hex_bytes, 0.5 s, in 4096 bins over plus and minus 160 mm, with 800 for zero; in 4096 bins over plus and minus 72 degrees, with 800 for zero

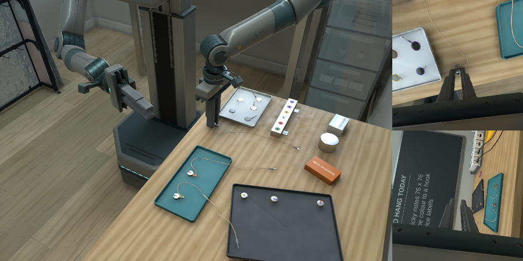R -130 547 676, 66 0 -75, 0 100 0, 16. L 51 706 817, 0 100 0, -58 0 -81, 16. Camera 721, 0 67 74, 100 0 0

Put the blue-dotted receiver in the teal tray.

800800800800800800E078138266DE800800800FFF
